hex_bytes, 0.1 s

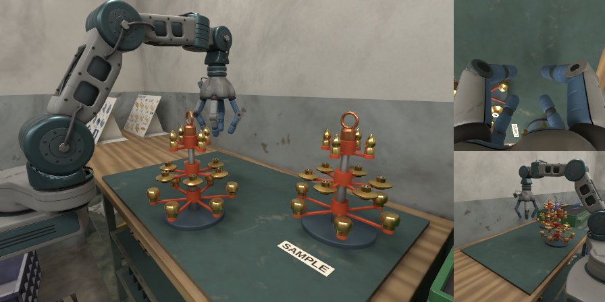R -29 138 777, 0 100 0, 99 0 -16, 60, tips 0 -40 157, 39 0 157, 0 39 157, -39 0 158. Base. Camera 339, 0 26 96, 100 1 0

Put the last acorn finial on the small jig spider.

done
